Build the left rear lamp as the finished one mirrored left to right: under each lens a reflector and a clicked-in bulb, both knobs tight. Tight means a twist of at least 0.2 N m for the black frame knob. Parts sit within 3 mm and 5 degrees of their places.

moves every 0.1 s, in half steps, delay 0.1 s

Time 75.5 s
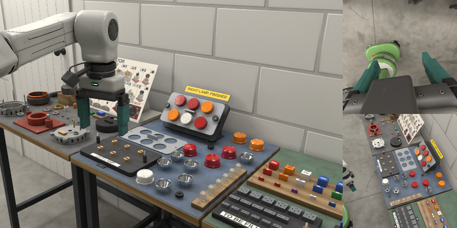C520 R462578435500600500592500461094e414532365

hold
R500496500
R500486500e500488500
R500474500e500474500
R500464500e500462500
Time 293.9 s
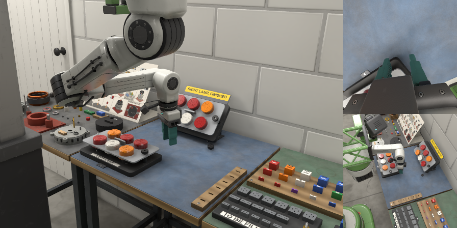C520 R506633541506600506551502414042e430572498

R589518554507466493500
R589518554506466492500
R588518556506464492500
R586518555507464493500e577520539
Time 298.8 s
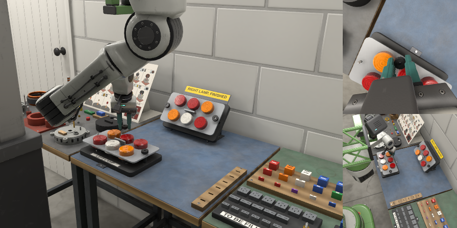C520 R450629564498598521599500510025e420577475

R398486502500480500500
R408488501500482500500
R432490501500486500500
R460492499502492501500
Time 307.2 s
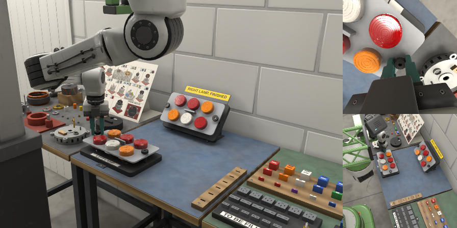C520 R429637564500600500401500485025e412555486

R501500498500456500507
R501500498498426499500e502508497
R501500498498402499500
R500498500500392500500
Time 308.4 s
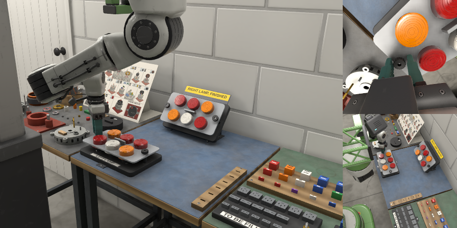C520 R429637564500600500556500417032e416565483

R500500500500390500500
R500500500500390500500
R500500500500390500500
R500498500500390500500e512520496
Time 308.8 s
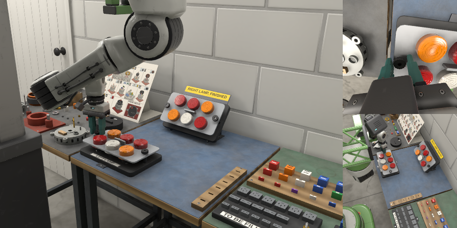C520 R429637564500600500599500484032e418570482

R500500500500392500500
R500500500500392500500
R500500500500390500500e516524498
R500498500500390500500
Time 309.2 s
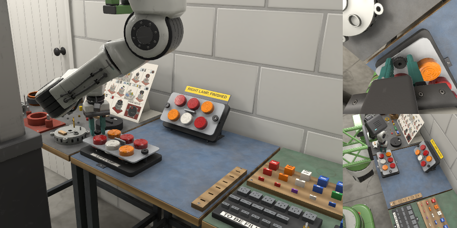C520 R429637564500600500580500561032e422575481

R500500500500392500500
R501500498500392500500e518524498
R500500500500390500500
R500498500500390500500
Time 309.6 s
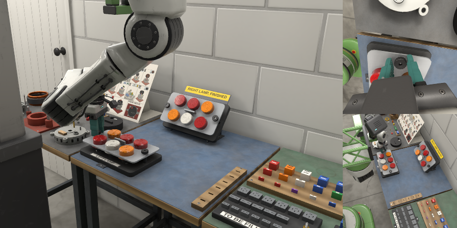C520 R429637564500600500511500599032e426580480

R500500500500390500500e522522500
R500500500500392500500
R500500500500392500489
R503500499500390500500e525524502
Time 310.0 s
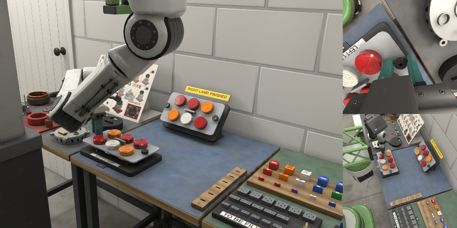C520 R429637564500600500436500577032e431586481

R500498500500404500500
R500498500500480500500
R501498498500560500500e484486499
R501498498500600500500
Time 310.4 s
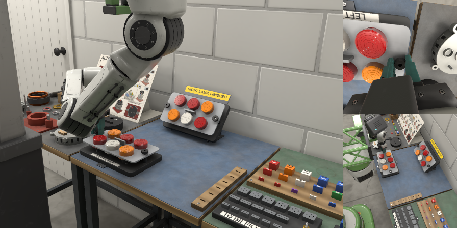C520 R429637564500600500412500547025e432587481

R501498498500608500495e472474498
R501498498500610500500
R501498498500610500500
R501498498500610500500e474472499
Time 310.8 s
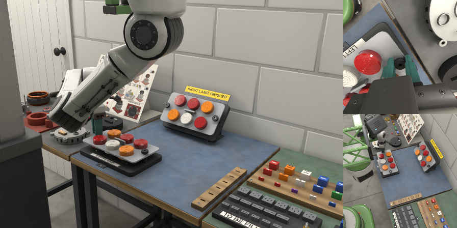C520 R428637564500600500470500595025e427582481

R502498497500608500500
R502498497500608500500
R502498497500610500500e478474500
R502498497500610500500
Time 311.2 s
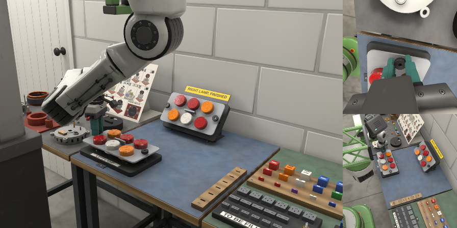C520 R428637564500600500546500589025e423576481

R502498497500610500500
R502498497500610500500e482472502
R502498497500608500500
R502498497499608502500
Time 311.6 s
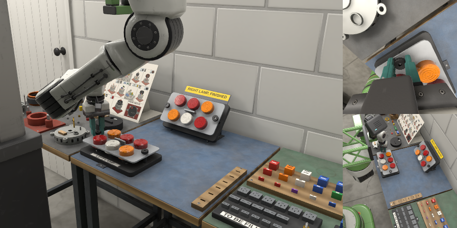C520 R429637564500600501595500530025e419571481

R501498496499610502500e485474504
R501498496497610501500
R501498496497608501500
R501498496500608500500e487474506
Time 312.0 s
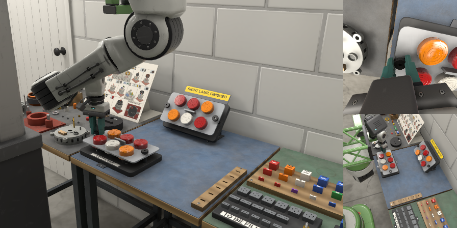C520 R429637564500600500589500454025e417567483

R501498496500610500500
R501498496499610502500
R501498496499608502500
R501498496499608502500e489476505
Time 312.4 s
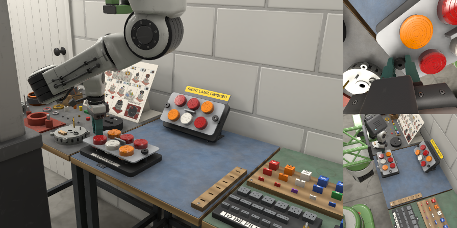C520 R429637564500600500530500405025e415562484

R499498497500610500500
R499500497500610500500
R499500497500610500500
R499498497500608500500e493478507
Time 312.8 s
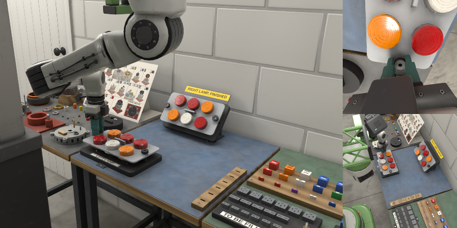C520 R429637564500600500453500412025e413559485

R499498497500606500500
R499498497500606500500
R501500498500598500500
R501498498500562500500
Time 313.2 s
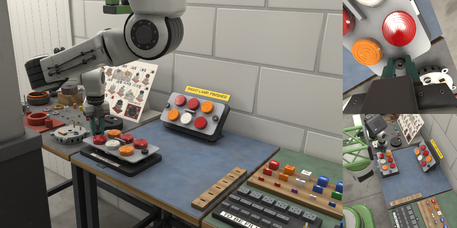C520 R429637564500600500404500471025e412555486

R501498498500524500500
hold
hold
R501498498500478500510
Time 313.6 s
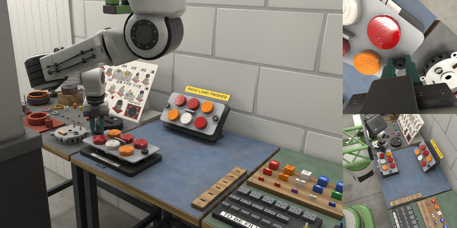C520 R429637564500600500401500490025e412555486

R501498498500454500508e499498502
R501498498500424500500
R501498498500402500500
R501500498500390500500
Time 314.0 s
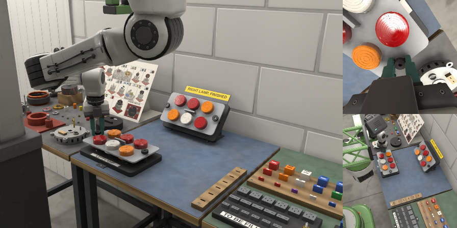C520 R429637564500600500413500451032e413556485

R498500499499388502500e505514496
R500500500500390500500
R499498502500390500500
R500500500500390500500e505516496
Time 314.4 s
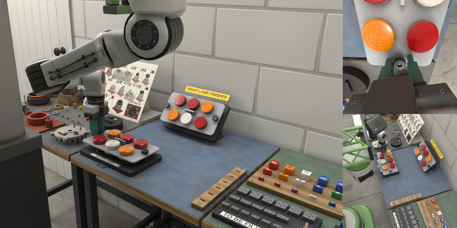C520 R429637564500600500476500403033e414560484

R500500500500390500500
R500498500500390500500
R501500498500388500500
R500500500500388500500e509518497
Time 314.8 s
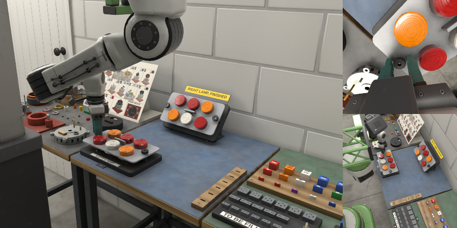C520 R429637564500600500554500416033e416565483

R500500500500390500500
R498498499500390500500
R501500498500390500500e512522496
R500500500500390500500
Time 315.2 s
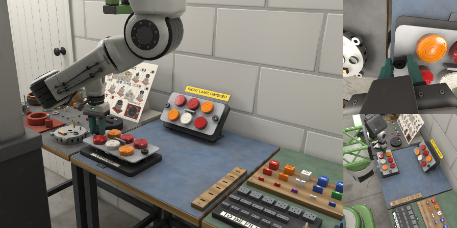C520 R429637564500600500598500483033e418569482

R500500500500390500500
R500500500500390500500e514524497
R500498500500390500500
R500498500500390500500
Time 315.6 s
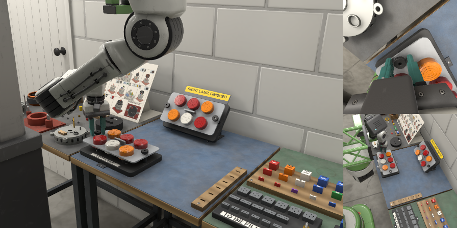C520 R429637564500600500580500560033e421574481

R500500500500390500500e518522498
R500500500500390500500
R500500500500390500500
R503500499500390500500e520526499
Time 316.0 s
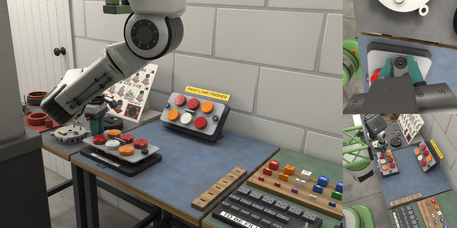C520 R429637564500600500511500599033e426580481

R500500500500390500500
R500498500500390500500
R500498500500390500488e524522499
R500500500500390500500
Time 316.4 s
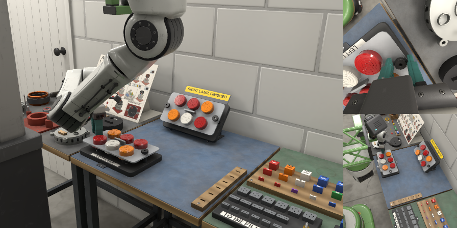C520 R429637564500600500435500576033e431585481

R500500500500404500500e519518501
R503500499502478501500
R503500499502558501500
R501500498500600500500e477476499
